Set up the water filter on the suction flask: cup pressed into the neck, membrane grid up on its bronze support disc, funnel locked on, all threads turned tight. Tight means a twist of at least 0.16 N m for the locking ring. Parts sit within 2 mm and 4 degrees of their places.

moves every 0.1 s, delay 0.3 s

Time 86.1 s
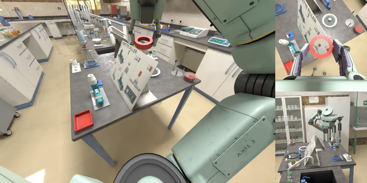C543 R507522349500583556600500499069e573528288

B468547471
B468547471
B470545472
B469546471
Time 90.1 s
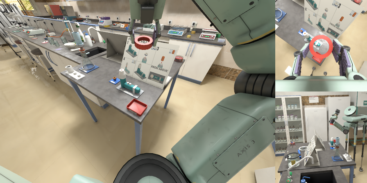C543 R507522349500583556600500499069e572528285

B509533499
B509535499
B509537499
B510539499
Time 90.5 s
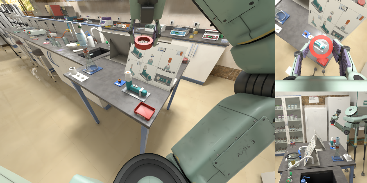C543 R507522349500583556600500499069e572528285

B510541499
B511543499
B511543500
B511544500
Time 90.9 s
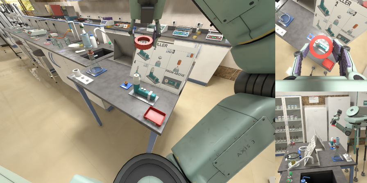C543 R507521349500583556600500499069e573528285

B512545499
B512546499
B512546499
B511546499
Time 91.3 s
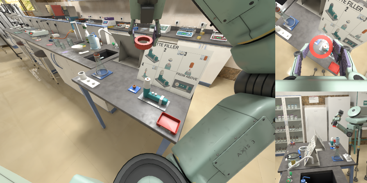C543 R507522349500583556600500499069e573528285

B511546499
B512547499
B512547499
B512545499
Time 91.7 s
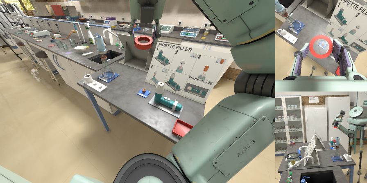C543 R507522349500583556600500499069e573528285

B511545499
B511543499
B511542500
B510540500
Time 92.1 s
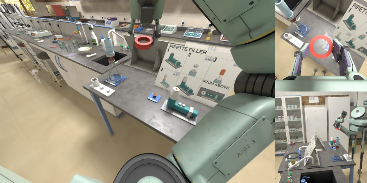C543 R507522349501583556600500499069e573528285

B510540499
B510538499
B509535499
B508533499
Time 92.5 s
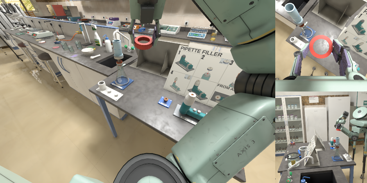C543 R507522349500583556600500499069e573528285

B508532499
B507529500
B507527500
B506523500
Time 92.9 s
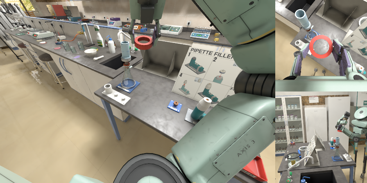C543 R507522349501583556600500499069e572528285

B505521499
B505518499
B504515500
B503512500
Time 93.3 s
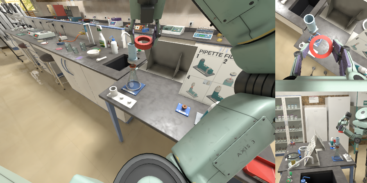C543 R507522349501583556600500499069e572528285

B502509500
B502506500
hold
hold
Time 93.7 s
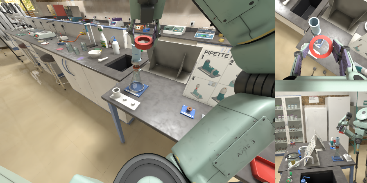C543 R507522349501583556600500499069e571528286

hold
hold
hold
R499501503496499500500
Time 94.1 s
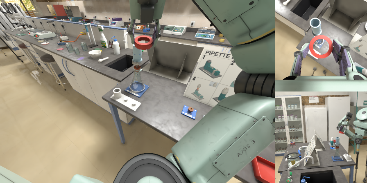C543 R507522349501583556600500499069e571528286

R498502506491498500500
R497504511487497500500
R496504516485497500500
R495505526488498499500
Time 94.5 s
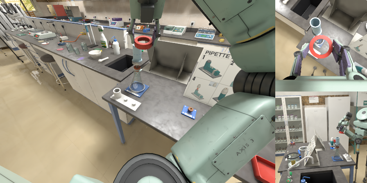C543 R507522350500585553600500500069e570528287

R492505537492499499500
R490505544
R490504546
R492503537
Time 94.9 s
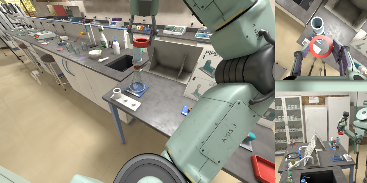C543 R505524359499594535600500504069e562525294

R494502525e487503514
R497501513
hold
hold
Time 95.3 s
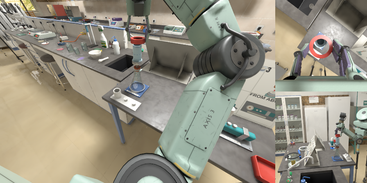C543 R502525375499594533600500504069e552523303

hold
hold
hold
hold
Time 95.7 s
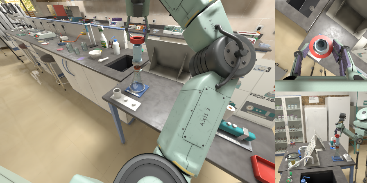C543 R501526377499594534600500504069e550524305

R500506501
R500512502
R500512501
R500509500
R500509500
R500509500
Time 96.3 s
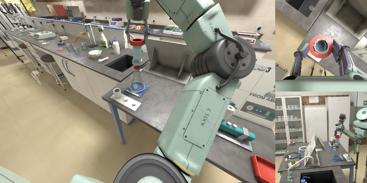C543 R501529378499594534600500504069e552526305

R500509500
R500508500
hold
hold
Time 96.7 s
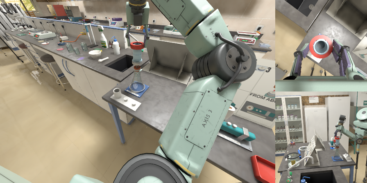C543 R501533378499594534600500504069e554528305

hold
R499511500
R500522500
R501529500
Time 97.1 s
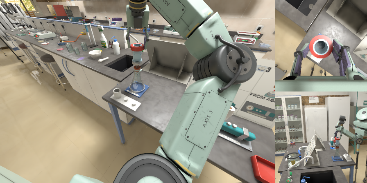C543 R501534378499594534600500504069e555529305

R500531500
R500527500
R500520500
R500511499
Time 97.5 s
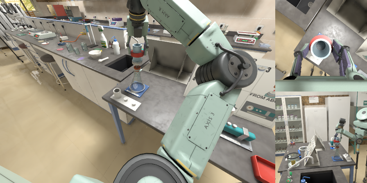C543 R501544378499594535600500504069e558533305

hold
hold
R500500500500500500511
hold
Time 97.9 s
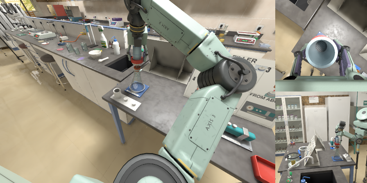C543 R501551378499594534600500504069e562537305

hold
hold
hold
hold
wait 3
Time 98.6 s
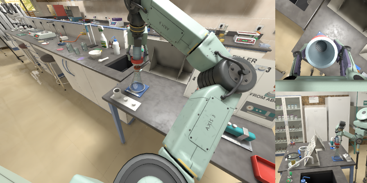C543 R501551378499594534600500504076e562537305

hold
R500500500499496500500
R500500501497492499500
R500500501496489498500
R499501500495486497500
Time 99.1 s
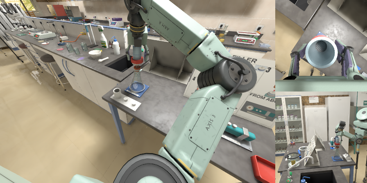C543 R501551378499594534600500505081e562537305

R500501500495484497500
R500501501495484497500
R500501500494484497500e492505510
R500501500494483496500
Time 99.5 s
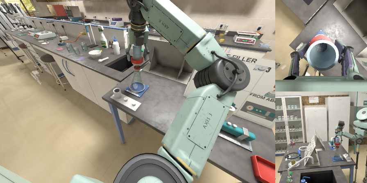C543 R501551378496596528597498523081e561538307

R500501501495483497500
R500501500495483497500
R500501500494484496500
R500500501494484496500
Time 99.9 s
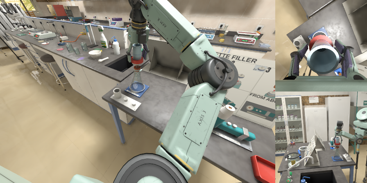C543 R501552378495598519589496546080e558539311

R500500501495484497500e490493503
R500501500495484497500e491488498
R500501500495485497500e490486497
R500500500495486497500e490487498
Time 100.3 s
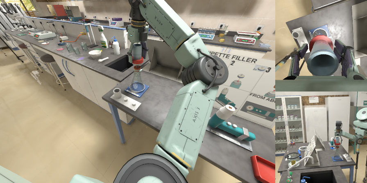C543 R501552378496600509575497566081e553539314

R500500500496489498500e492489498
R500500500498493499500
R500500500499496499500
hold
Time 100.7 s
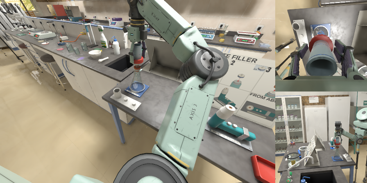C543 R501552378499600501559500581081e549534314

hold
R500500500501500500486
hold
hold
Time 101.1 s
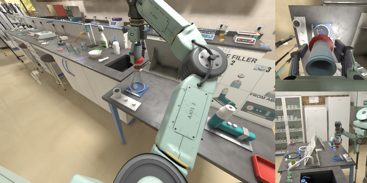C543 R501552378500600500554500584081e548533314

hold
hold
hold
R500500501500504500495
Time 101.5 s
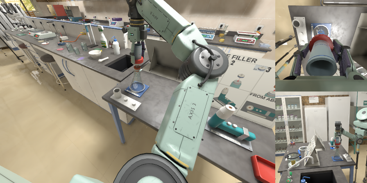C543 R501552378500600500554500584070e548533313

R500500501500523500500
R500500501500543500500
R500500501500553500500
R500500501500554500500
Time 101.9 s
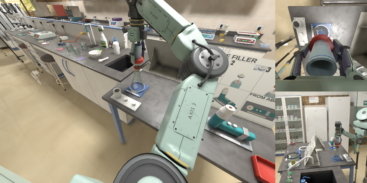C543 R501552379500600500559500581070e548532313

R500500501500555500500
R500500501500555500500e498492495
R500500501500555500500e499497498
R500500501500554500500e500500500
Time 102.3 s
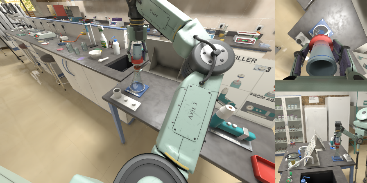C543 R501552379500600500598500519070e547529311

R500500501500555500500e500501500
R500500501500554500500e500501500
R500500501500555500500e500500500
R500500501500556500500e501500499
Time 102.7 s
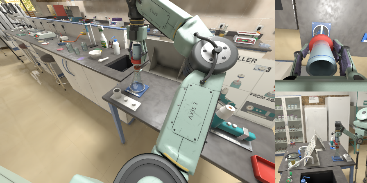C543 R501552378500600500582500443070e547527310

R501500501500555500500e501500499
R501500500500555500500e501501499
R501500500500555500500e500501500
R500500500500552500500e500500500
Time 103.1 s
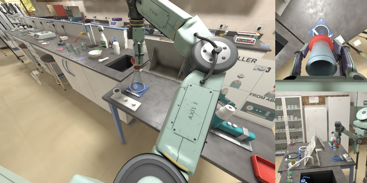C543 R501552379500600500516500401070e547527310

R500500500500533500500
hold
hold
hold
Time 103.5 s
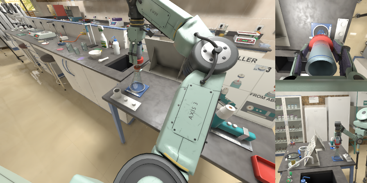C543 R501552379500600500445500417070e547527310

R501500500500500500510
R501500500500500500507
hold
hold
R499500500500488500500
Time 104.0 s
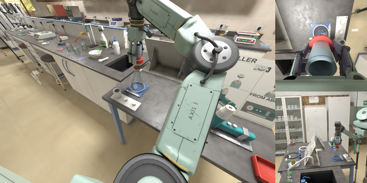C543 R501552379500600500441499419070e547527309

R499500500500466500500
R500500500500450500500
R500500500500444500500
R500501500500444500500
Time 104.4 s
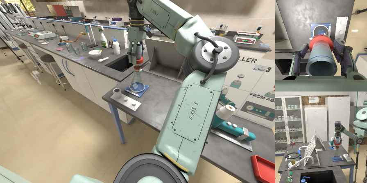C543 R501552379500600500447499415077e547527310

R500500500500444500500
R500500500500444500500e500505503
R500500500500444500500e500501500
R500500500500443500500e500500499
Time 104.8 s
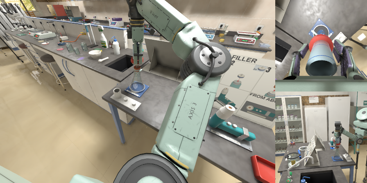C543 R501552379500600500521500402077e548531312

R500500500500444500500e500500500
R500500500500444500500e501500499
R500500500500445500500e501500500
R500500500500443500500e500500500
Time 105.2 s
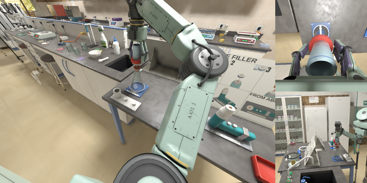C543 R501552379500600500586500449077e548532313

R500500500500443500500e500500500
R500500500500443500500e500500499
R500500500500444500500e500500500
R500500500500443500500e500500500
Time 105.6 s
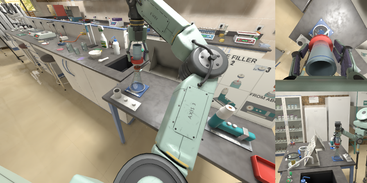C543 R501552379500600500596500529077e548532313

R500500500500443500500e500500500
R500500500500445500500e500500500
R500500500500444500500e500499500
R500500500499444500500e500499500
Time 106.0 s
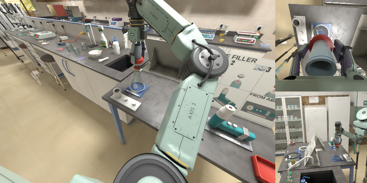C543 R501552379500600500542500591077e548532313

R500500500499444500500e500500500
R500500500500444500500e500500500
R500500500500443500500e500500500
R500500500500443500500e500500500
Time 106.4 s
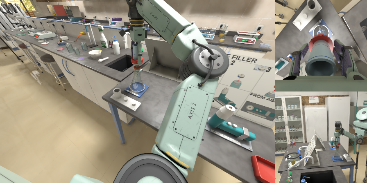C543 R501552379500600500463500593077e548532313

R500500500500443500500e500500500
R500500500500444500500e500500500
R500500500500444500500e500500500
R500500500500457500500
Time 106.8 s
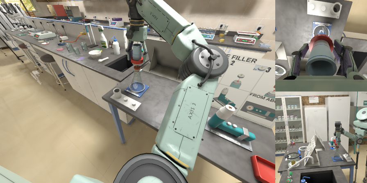C543 R501552379500600500406500535077e548532313

R500500500500478500500
hold
hold
R500500500500501500490
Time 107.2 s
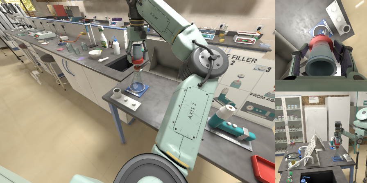C543 R501552379500600500408500461077e548533314

hold
R500500500500500500500
hold
R500500500500512500500e499495497
